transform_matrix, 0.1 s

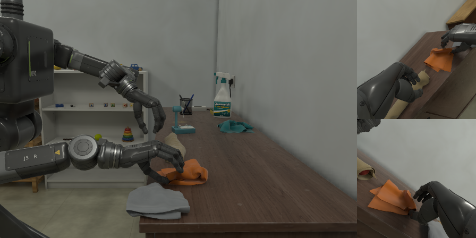R 523 -292 835, 70 7 -71, 70 7 71, 33, tips 15 23 124, 21 71 126, 4 70 125, -13 72 122, -28 73 109. L 457 -87 903, 16 -6 -99, -94 31 -17, 18, tips 15 -30 125, 21 -64 126, 4 -63 126, -12 -63 122, -27 -66 109. Base. Camera 512 -996 1108, 4 98 -18, 100 -4 1
right matrix: -0.099 0.704 0.703 0.523 0.995 0.074 0.066 -0.292 -0.005 0.706 -0.708 0.835; gripper: 0.033; thumb: 0.015 0.023 0.124; index: 0.021 0.071 0.126; middle: 0.004 0.070 0.125; ring: -0.013 0.072 0.122; little: -0.028 0.073 0.109
left matrix: -0.314 -0.936 0.161 0.457 -0.949 0.309 -0.056 -0.087 0.003 -0.170 -0.985 0.903; gripper: 0.018; thumb: 0.015 -0.030 0.125; index: 0.021 -0.064 0.126; middle: 0.004 -0.063 0.126; ring: -0.012 -0.063 0.122; little: -0.027 -0.066 0.109
base: 0.000 0.000 0.000

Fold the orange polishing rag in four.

right matrix: -0.101 0.704 0.703 0.526 0.995 0.076 0.066 -0.288 -0.007 0.707 -0.708 0.836; middle: 0.004 0.071 0.125; ring: -0.013 0.071 0.122
left matrix: -0.314 -0.936 0.161 0.457 -0.949 0.309 -0.056 -0.087 0.002 -0.170 -0.985 0.903; thumb: 0.015 -0.031 0.124; ring: -0.012 -0.064 0.122; little: -0.028 -0.065 0.109
